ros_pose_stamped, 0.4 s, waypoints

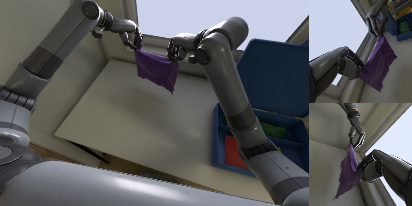R 563 11 1062, 19 20 -96, 68 68 28, 0, tips 16 45 121, 24 58 124, 6 57 125, -13 51 121. L 624 184 1056, 14 -21 -97, -53 81 -25, 0, tips 18 -43 122, 24 -58 125, 6 -56 124, -13 -51 121. Base. Head 10 56. Camera 120 12 1399, 55 10 -83, 17 -99 0
right_pose: {position: {x: 0.5632, y: 0.0107, z: 1.0622}, orientation: {x: 0.379, y: 0.915, z: 0.132, w: 0.051}}
right_gripper: {position: 0.0000}
right_thumb: {thumb_x: 0.0161, thumb_y: 0.0450, thumb_z: 0.1211}
right_index: {index_x: 0.0245, index_y: 0.0577, index_z: 0.1244}
right_middle: {middle_x: 0.0056, middle_y: 0.0571, middle_z: 0.1247}
right_ring: {ring_x: -0.0129, ring_y: 0.0511, ring_z: 0.1209}
left_pose: {position: {x: 0.6244, y: 0.1836, z: 1.0564}, orientation: {x: -0.286, y: 0.950, z: -0.123, w: 0.037}}
left_gripper: {position: 0.0000}
left_thumb: {thumb_x: 0.0175, thumb_y: -0.0432, thumb_z: 0.1215}
left_index: {index_x: 0.0245, index_y: -0.0580, index_z: 0.1250}
left_middle: {middle_x: 0.0056, middle_y: -0.0555, middle_z: 0.1239}
left_ring: {ring_x: -0.0129, ring_y: -0.0508, ring_z: 0.1210}
base: {forward: 0.0000, left: 0.0000, turn_left: 0.000}
head: {pan: 0.173, tilt: 0.978}

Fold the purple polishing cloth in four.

right_pose: {position: {x: 0.5997, y: 0.0088, z: 1.0691}, orientation: {x: 0.342, y: 0.925, z: 0.157, w: 0.051}}
right_thumb: {thumb_x: 0.0201, thumb_y: 0.0628, thumb_z: 0.1130}
right_index: {index_x: 0.0235, index_y: 0.0443, index_z: 0.1184}
right_middle: {middle_x: 0.0056, middle_y: 0.0493, middle_z: 0.1207}
right_ring: {ring_x: -0.0130, ring_y: 0.0510, ring_z: 0.1209}
left_pose: {position: {x: 0.6329, y: 0.1949, z: 1.0697}, orientation: {x: -0.373, y: 0.915, z: -0.142, w: 0.059}}
left_thumb: {thumb_x: 0.0202, thumb_y: -0.0616, thumb_z: 0.1133}
left_index: {index_x: 0.0235, index_y: -0.0420, index_z: 0.1187}
left_middle: {middle_x: 0.0056, middle_y: -0.0490, middle_z: 0.1207}
left_ring: {ring_x: -0.0130, ring_y: -0.0507, ring_z: 0.1210}
